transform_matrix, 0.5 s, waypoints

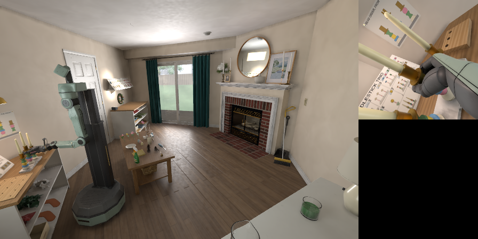R 250 -516 153, 87 -48 -9, -48 -85 -22, 10, tips 20 42 149, 31 71 150, 8 71 150, -13 48 80. Base. Camera 1353 1292 853, -94 -16 -29, -15 99 -4
matrix: -0.026 -0.484 0.874 0.250 -0.233 -0.848 -0.477 -0.516 0.972 -0.217 -0.091 0.153; gripper: 0.010; thumb: 0.020 0.042 0.149; index: 0.031 0.071 0.150; middle: 0.008 0.071 0.150; ring: -0.013 0.048 0.080
base: 0.000 0.000 0.000

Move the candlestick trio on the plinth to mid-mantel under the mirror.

matrix: -0.026 -0.485 0.874 0.250 -0.234 -0.847 -0.477 -0.516 0.972 -0.217 -0.091 0.153; gripper: 0.000; thumb: 0.022 0.063 0.142; index: 0.029 0.062 0.147; middle: 0.007 0.061 0.146; ring: -0.013 0.048 0.076
